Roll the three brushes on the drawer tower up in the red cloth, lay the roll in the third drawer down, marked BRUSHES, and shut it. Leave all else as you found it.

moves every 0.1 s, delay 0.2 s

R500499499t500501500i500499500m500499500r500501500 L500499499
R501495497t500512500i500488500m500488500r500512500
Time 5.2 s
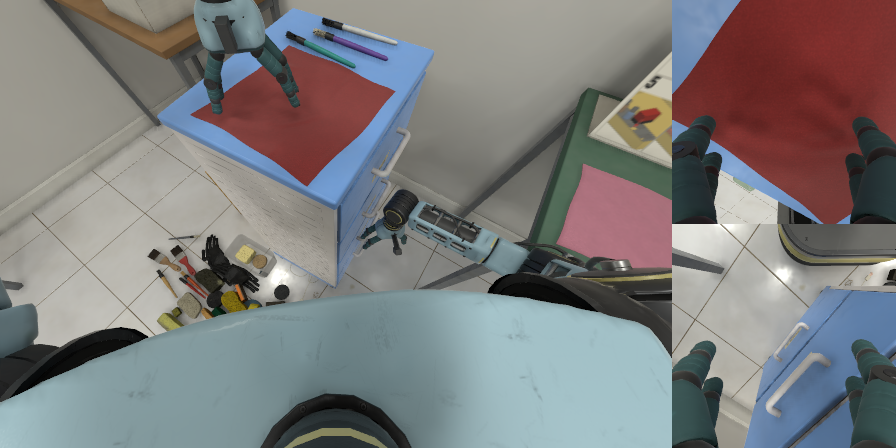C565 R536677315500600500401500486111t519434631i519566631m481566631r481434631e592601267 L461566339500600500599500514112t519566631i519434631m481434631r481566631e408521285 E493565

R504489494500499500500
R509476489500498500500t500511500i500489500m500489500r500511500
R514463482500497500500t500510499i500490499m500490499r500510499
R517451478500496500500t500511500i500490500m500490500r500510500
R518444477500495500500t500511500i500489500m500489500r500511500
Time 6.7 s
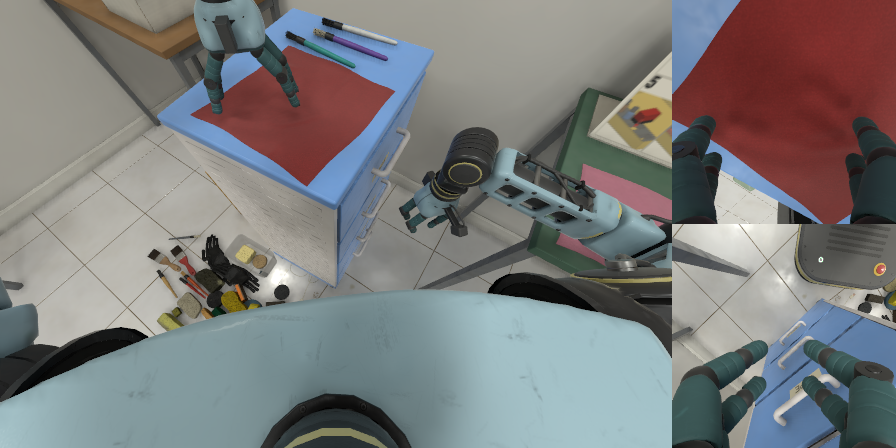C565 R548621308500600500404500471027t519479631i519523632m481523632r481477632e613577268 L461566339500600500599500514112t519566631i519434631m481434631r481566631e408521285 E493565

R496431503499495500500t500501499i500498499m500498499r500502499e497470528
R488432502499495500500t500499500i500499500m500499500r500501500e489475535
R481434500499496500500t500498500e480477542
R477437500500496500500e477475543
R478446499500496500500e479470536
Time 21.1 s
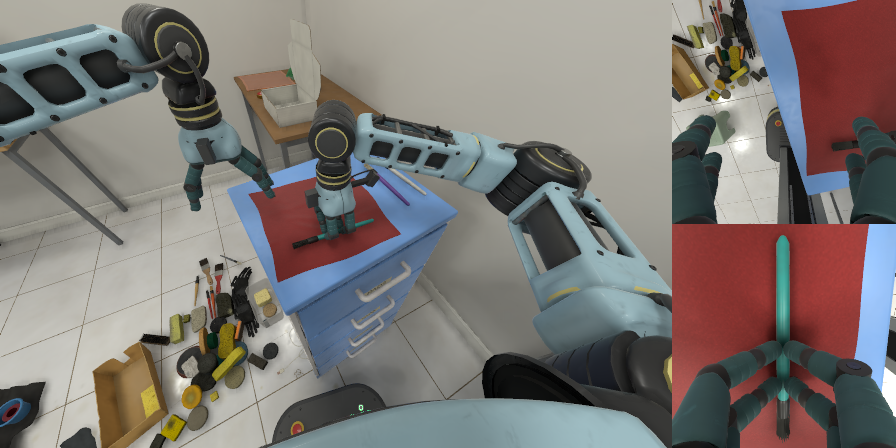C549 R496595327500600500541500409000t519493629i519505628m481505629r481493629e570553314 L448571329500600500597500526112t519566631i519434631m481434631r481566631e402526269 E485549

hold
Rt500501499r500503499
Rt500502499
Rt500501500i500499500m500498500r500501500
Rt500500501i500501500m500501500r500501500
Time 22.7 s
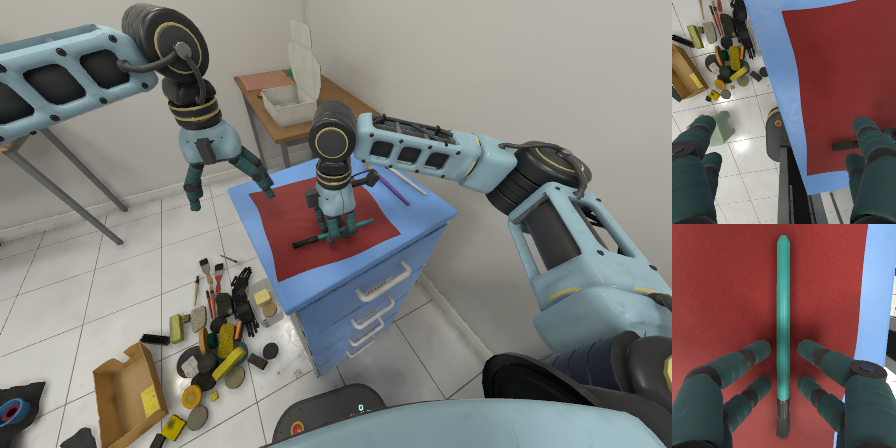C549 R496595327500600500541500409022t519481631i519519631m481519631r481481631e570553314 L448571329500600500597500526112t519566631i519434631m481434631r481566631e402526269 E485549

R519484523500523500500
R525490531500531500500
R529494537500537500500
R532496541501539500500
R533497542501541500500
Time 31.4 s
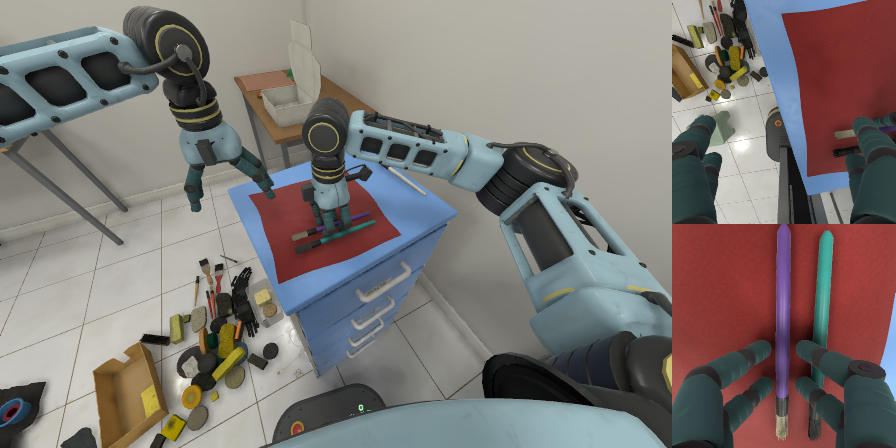C549 R493596332500600500543500410020t519482631i519518631m481518631r481482631e567554315 L448571329500600500597500526112t519566631i519434631m481434631r481566631e402526269 E485549

R514481513500513500500
R525484524500521500500
R535489534500529500500
R541493540500534500500
R545496543500537500500e521496493
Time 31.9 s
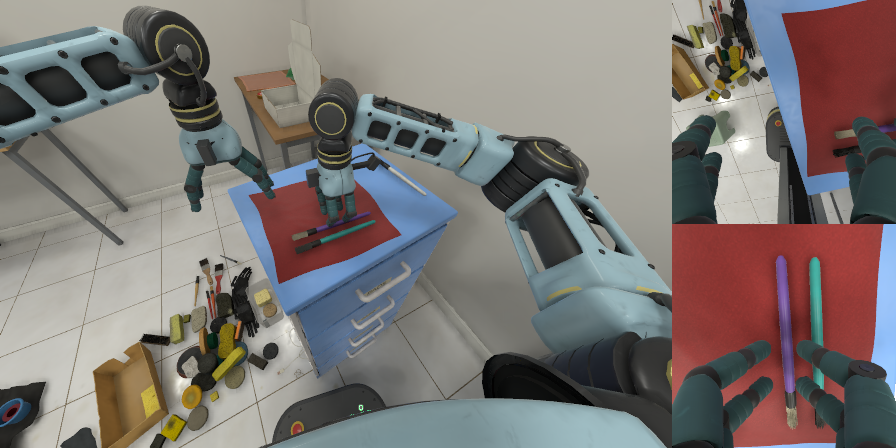C549 R497590336500600500532500405020t519482631i519518631m481518631r481482631e569552315 L448571329500600500597500526112t519566631i519434631m481434631r481566631e402526269 E485549

R546497544500538500500
R546497545500539499500
R546496545501539499500
R546497545501539499500
R546497545501539499500
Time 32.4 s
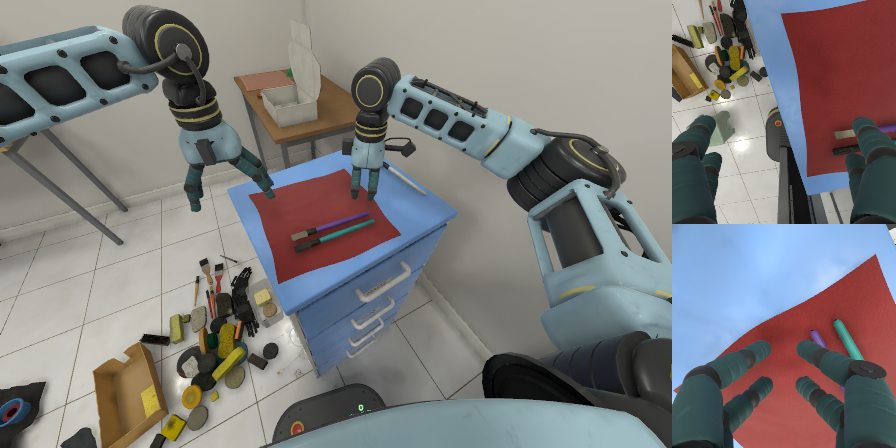C549 R515588353499600499481499402020t519482631i519518631m481518631r481482631e577550312 L448571329500600500597500526112t519566631i519434631m481434631r481566631e402526269 E485549

R545497544501538499500
R543497542501537499500
R537497535501532499500
R528498527501525499500
R517498517501516499500
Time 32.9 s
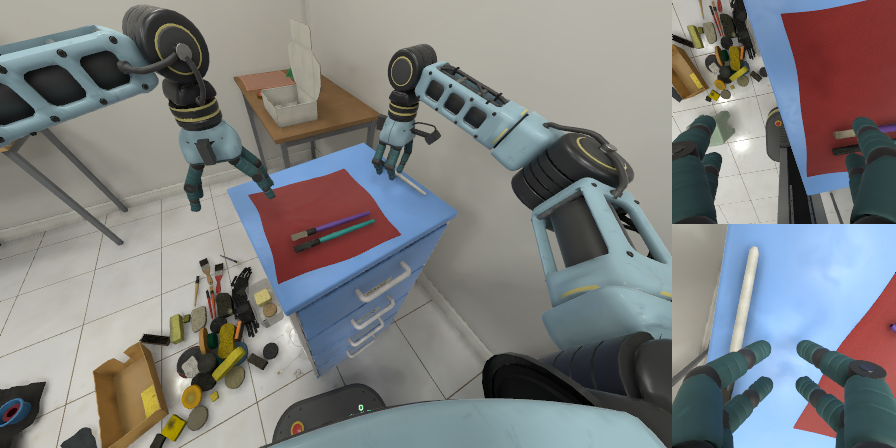C549 R533587372500600499433499426020t519482631i519518631m481518631r481482631e577549312 L448571329500600500597500526112t519566631i519434631m481434631r481566631e402526269 E485549

hold
R502499502
hold
hold
R501504499
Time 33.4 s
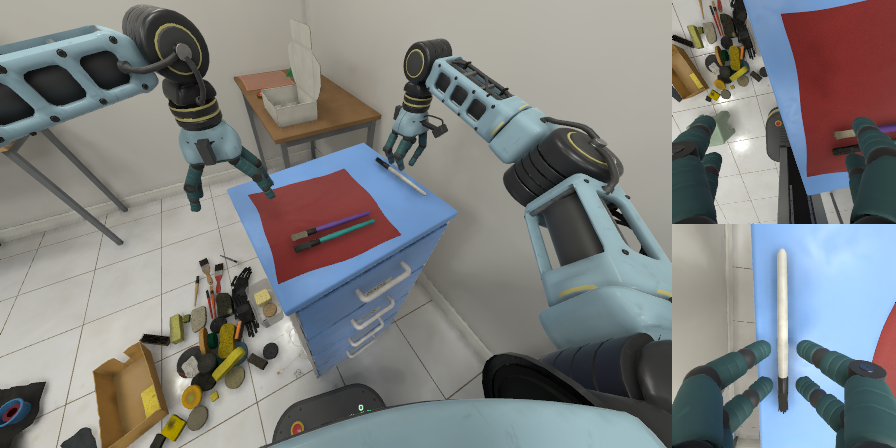C549 R541586380500600499417500444020t519482631i519518631m481518631r481482631e574548313 L448571329500600500597500526112t519566631i519434631m481434631r481566631e402526269 E485549

R502509500
R502515501e500502500
R502519501e501505499
R502520500
R501519499
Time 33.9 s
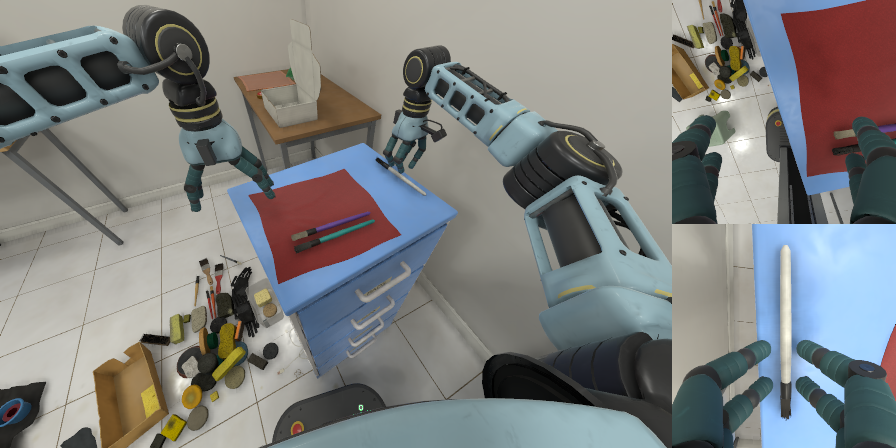C549 R542590381500600500417500444020t519482631i519518631m481518631r481482631e575549313 L448571329500600500597500526112t519566631i519434631m481434631r481566631e402526269 E485549

R500515499
R500511499
hold
hold
R500502498
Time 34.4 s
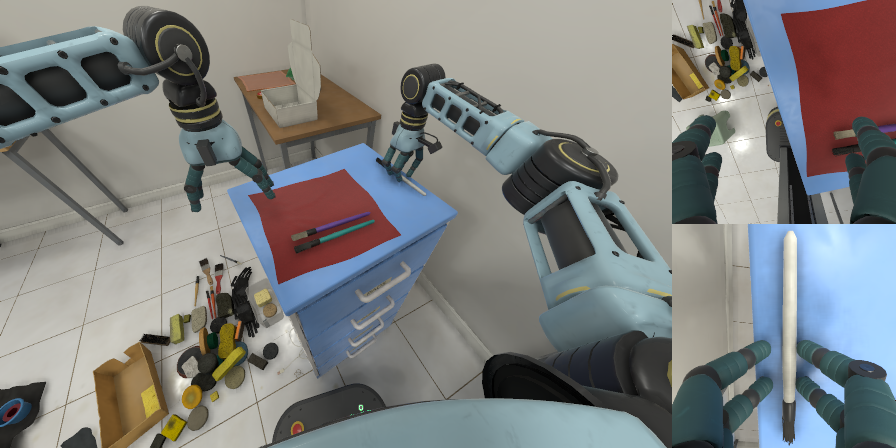C549 R542597381500600500417500444020t519482631i519519631m481518631r481482631e575552312 L448571329500600500597500526112t519566631i519434631m481434631r481566631e402526269 E485549

Rm500500501
Rt500500501r500499501
hold
Rm500501501
hold
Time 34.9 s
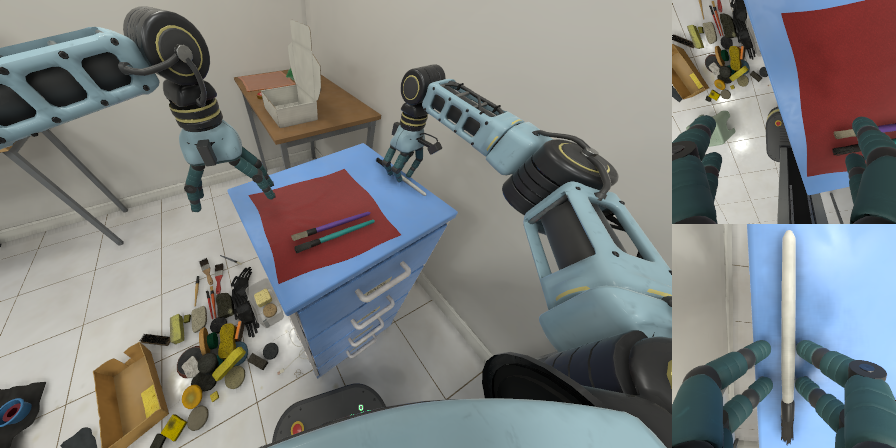C548 R542597381500600500417500444020t519481631i519518631m481518631r481482631e576552313 L448571329500600500597500526112t519566631i519434631m481434631r481566631e402526269 E485549

Rt500506500i500496500m500495500r500505500
hold
Rm500494500r500506500
Rt500506500i500496501m500494500r500506500
Rt500506500i500496500m500495500r500505500
Rt500506500i500495500m500495500r500506500
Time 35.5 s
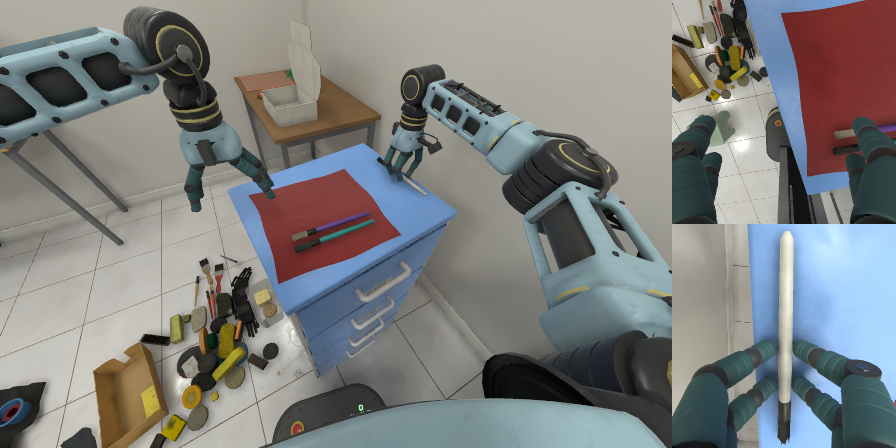C548 R542597381500600500417500444012t519487631i519515631m481514631r481486631e576552313 L448571329500600500597500526112t519566631i519434631m481434631r481566631e402526269 E485549

Rt500502499i500497499m500497499r500503499
Rt500504498i500492497m500491497r500508497
Rt500507496i500487494m500487494r500512494
Rt500509496i500486494m500485494r500514494
Rt500508496m500486494
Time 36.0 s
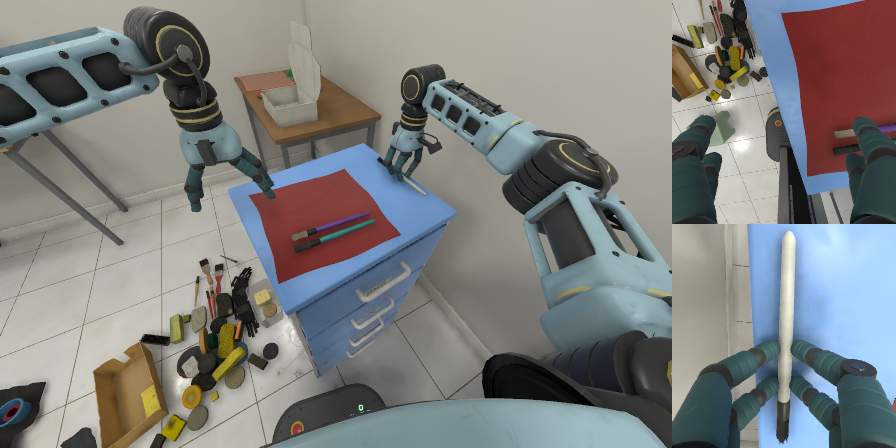C548 R542597381500600500417500444007t519490631i519513631m481512632r481488631e576552313 L448571329500600500597500526112t519566631i519434631m481434631r481566631e402526269 E485549

hold
hold
R500498499 L501501496500503500500t500488500i500512500m500512500r500488500
R500493498 L502502493500507500500
R498485497500499500500 L504503487500514500500t500489500i500511500m500511500r500488500
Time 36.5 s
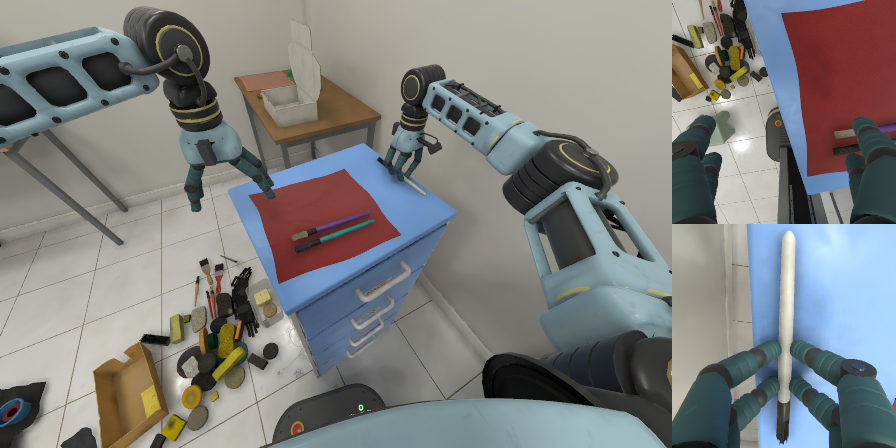C548 R542597381500600500417500444005t519491631i519512631m481511631r481489631e576552313 L448571329500600500597500526112t519566631i519434631m481434631r481566631e402526269 E485549

R494477493500496500500 L505504482500520500500t500489499i500510499m500510499r500490499
R484477485500488500500 L506505477500525500500t500489500i500511500m500511500r500489500
R474481477500480500500 L506506475500527500500t500489500i500511500m500511500r500489500
R463489468500471500500 L507507474500528500500t500488500i500512500m500512500r500488500
R456494462500465500500 L507507474500528500500t500488500i500512500m500512500r500488500
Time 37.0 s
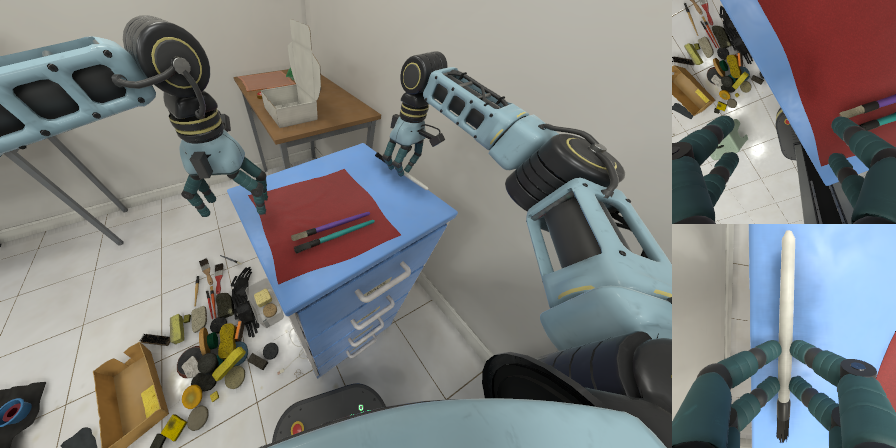C549 R539590378500600500421500438005t519491631i519512631m481511631r481489631e576550312 L450573323500600500600500502079t519546631i519452631m481452631r481548631e399527267 E485549

R451498458500462500500e499500500 L507507474499528500500t500488500i500511500m500511500r500489500
R449498457500461500500 L507507474499528500500t500488500i500512500m500512500r500488500
R448499456499460501500 L507507474499529500500t500488500i500512500m500512500r500488500
R448499456499460501500 L508507474500529499500t500495500i500512500m500512500r500488500
R449500456499459501500 L508507475500529499500t500495500i500505500m500505500r500495500
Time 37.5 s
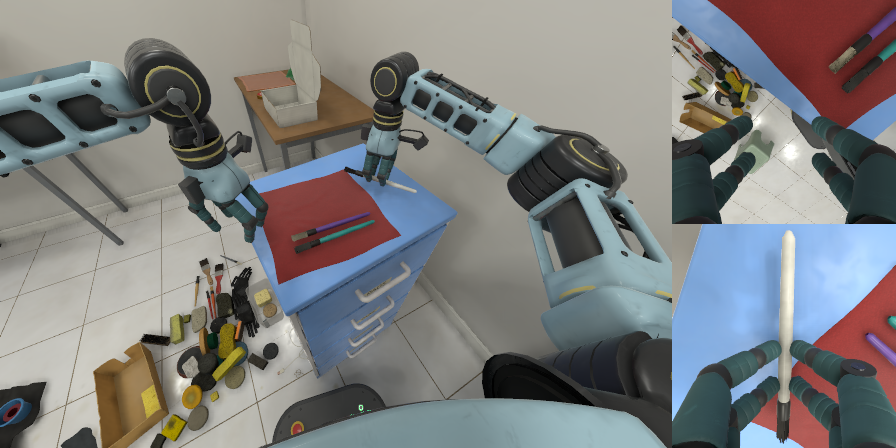C549 R521589364501600501460501408005t519491631i519512631m481511631r481489631e577550312 L453576313499600500593501463046t519529631i519467631m481467631r481532631e395529265 E485549

R449499457499460500500 L508507475500528499500i500506500m500506500r500495500
R450500458499460500500 L507507474499528500500t500494499i500506499m500506499r500494499e495503496
R452501459499462500500e473500506 L507507474499528500500t500499500i500501500m500501500r500499500
R460505465500468501500e476501505 L507506475499528500500i500501500m500501500r500499500
R470509473500476501500e483502503 L507506477500526500500
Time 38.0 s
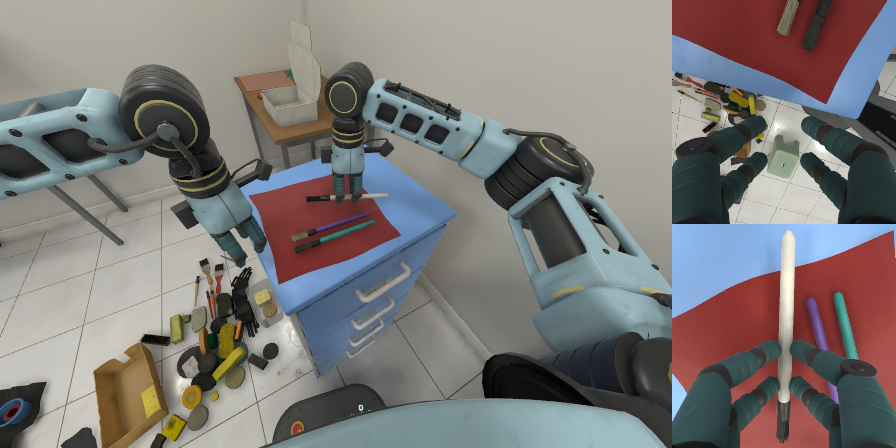C549 R501589347501600500516500401005t519491630i519512631m481511631r481489631e569551315 L457579303500600500570500429027t519521631i519478631m481478631r481522631e392531263 E485549

R483515484500486501500 L507505481500521500500
R492519492 L505504486500515500500
R498517497 L503502492500509500500
R500513498
R500507499500500500500 L501500498
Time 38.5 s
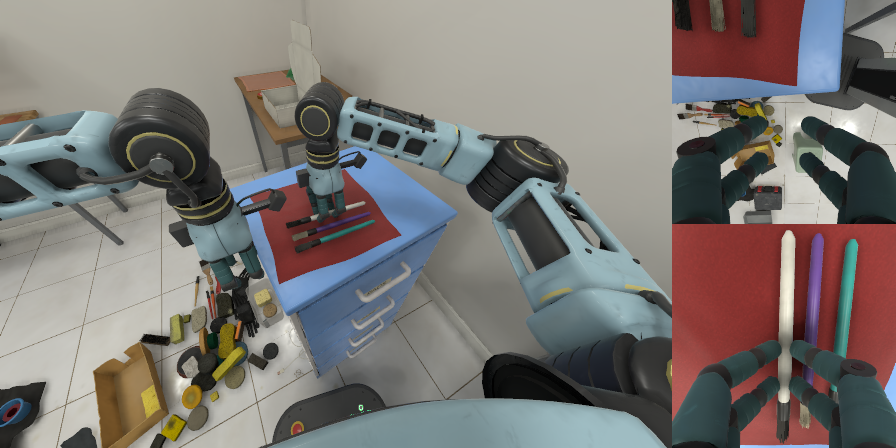C548 R491594338500600500542500409005t519491630i519512631m481511631r481489631e563552316 L459582296500600500544500410028t519522631i519478631m481478631r481522631e391532262 E485549

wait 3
Rt500507497r500513494
hold
L501499498
hold
hold
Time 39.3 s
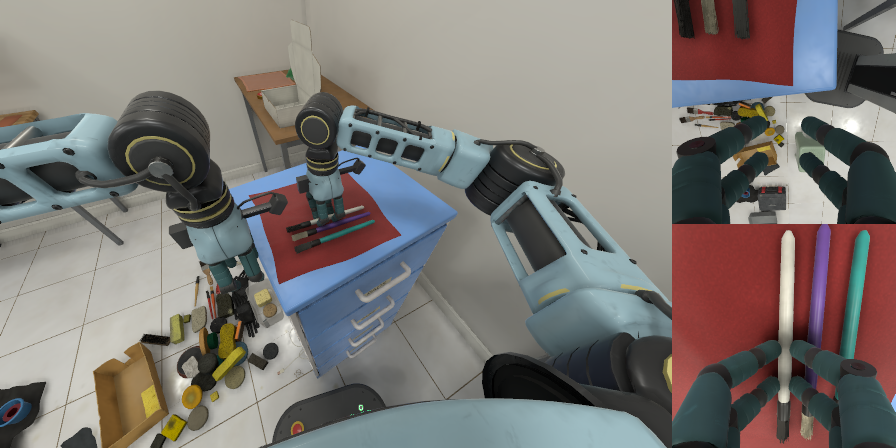C549 R490597338500600500542500409005t519491631i519512631m481511631r481489631e563554316 L459582295500600500542500409028t519522631i519478631m481478631r481522631e391533262 E485549

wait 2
Rt500503499i500493497m500493497r500507497
Rt500501500i500501500m500501500r500500501
Rt500498500i500502500m500502500r500498500
Rt500496500i500504500m500504500r500496500
Rt500492500i500506500m500506500r500493499
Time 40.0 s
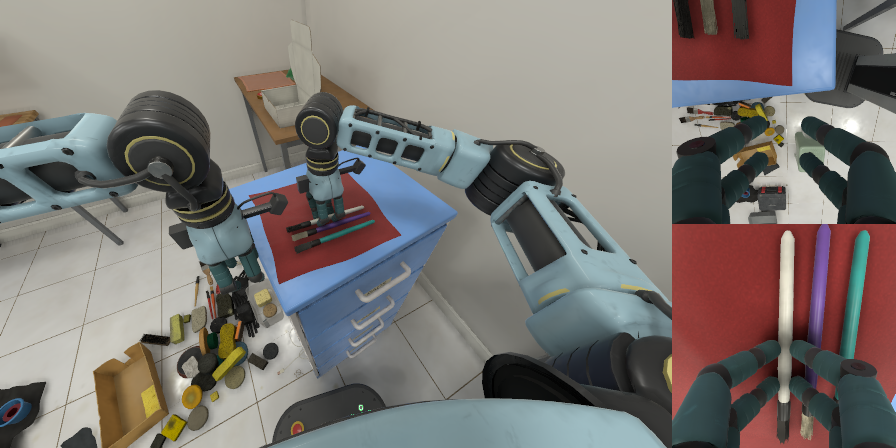C549 R490596338500600500542500409007t519490631i519513631m481512631r481489631e563554316 L459582295500600500542500409028t519522631i519478631m481478631r481522631e391532262 E485549

hold
Ri500503500r500496500
hold
R501498499
R501496499
